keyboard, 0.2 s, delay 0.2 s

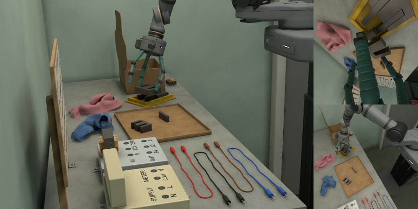R -83 449 1690, -31 91 -28, 70 42 58, 111. Camera 537, -1 30 95, 100 5 0

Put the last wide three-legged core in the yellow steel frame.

> a3 f6 w9 q1 x11
